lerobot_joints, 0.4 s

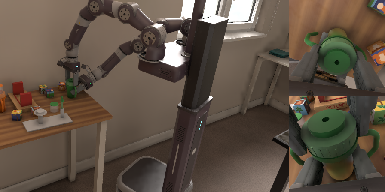R joints -36 99 23 19 123 39 35, 507 282 43, 30 87 -40, 95 -33 0, 48. L joints 11 59 18 76 -1 27 -108, 506 280 99, 0 0 -100, 99 -13 0, 58. Torso joints 820. Base. Camera -596 1341 804, 45 -77 -45, -83 -55 12
{"right_j1.pos": -36.2, "right_j2.pos": 98.9, "right_j3.pos": 23.3, "right_j4.pos": 19.2, "right_j5.pos": 122.9, "right_j6.pos": 38.5, "right_j7.pos": 34.7, "right_grip.pos": 51, "left_j1.pos": 11.3, "left_j2.pos": 58.7, "left_j3.pos": 17.8, "left_j4.pos": 76.3, "left_j5.pos": -0.5, "left_j6.pos": 27.1, "left_j7.pos": -108.3, "left_grip.pos": 61, "t1.pos": 819.5, "forward.pos": 0.0, "left.pos": 0.0, "turn_left.pos": 0.0}

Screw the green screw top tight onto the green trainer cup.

{"right_j1.pos": -36.2, "right_j2.pos": 98.7, "right_j3.pos": 23.5, "right_j4.pos": 19.2, "right_j5.pos": 122.8, "right_j6.pos": 38.6, "right_j7.pos": 34.6, "right_grip.pos": 41, "left_j1.pos": 11.1, "left_j2.pos": 58.5, "left_j3.pos": 18.2, "left_j4.pos": 76.2, "left_j5.pos": -1.2, "left_j6.pos": 26.8, "left_j7.pos": -141.6, "left_grip.pos": 56, "t1.pos": 819.6, "forward.pos": 0.2, "left.pos": 0.0, "turn_left.pos": 0.0}
